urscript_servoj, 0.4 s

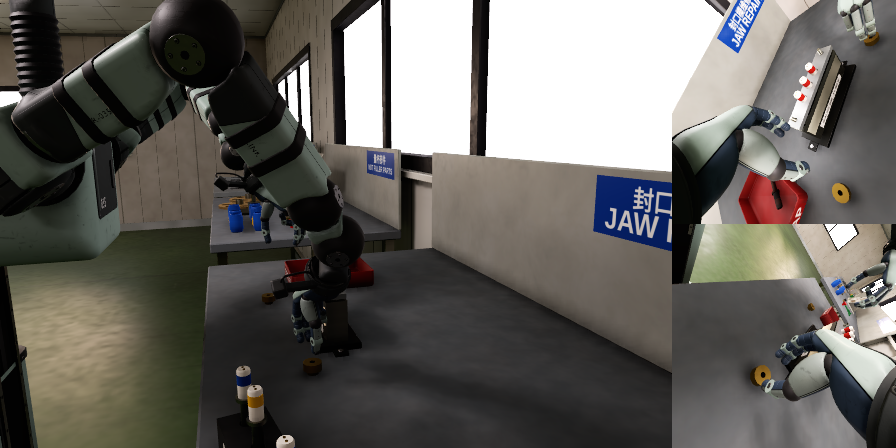R joints 124 29 12 104 -9 -35 -110, 436 -173 914, 1 1 -100, -17 99 0, 34, tips 13 16 105, 20 63 106, 6 63 105, -8 34 55. L joints 135 40 46 134 40 15 -32, 434 124 1015, 0 1 -100, -89 46 1, 49, tips 12 -8 104, 19 -70 106, 5 -70 105, -8 -34 55. Torso joints 770. Base. Camera 320 -897 1231, 21 96 -18, 97 -22 -3
servoj([2.1685, 0.5130, 0.2158, 1.8134, -0.1572, -0.6090, -1.9239]) # right
rq_move(146) # right
set_thumb([0.013, 0.016, 0.105]) # right
set_index([0.020, 0.063, 0.106]) # right
set_middle([0.006, 0.063, 0.105]) # right
set_ring([-0.008, 0.034, 0.055]) # right
servoj([2.3646, 0.6908, 0.8026, 2.3341, 0.6935, 0.2631, -0.5577]) # left
rq_move(99) # left
set_thumb([0.012, -0.008, 0.104]) # left
set_index([0.019, -0.070, 0.106]) # left
set_middle([0.005, -0.070, 0.105]) # left
set_ring([-0.008, -0.034, 0.055]) # left
set_torso([0.770])
set_base([0.000, 0.000, 0.0000])

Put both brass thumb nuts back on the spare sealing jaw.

servoj([2.1690, 0.5129, 0.2161, 1.8102, -0.1569, -0.6130, -1.9226]) # right
set_thumb([0.013, 0.015, 0.105]) # right
set_middle([0.006, 0.062, 0.105]) # right
servoj([2.2867, 1.0119, 0.6644, 2.3677, 0.5686, 0.2378, -1.1248]) # left
rq_move(98) # left
set_thumb([0.013, -0.008, 0.104]) # left
set_torso([0.769])
set_base([0.000, 0.000, 0.0002])
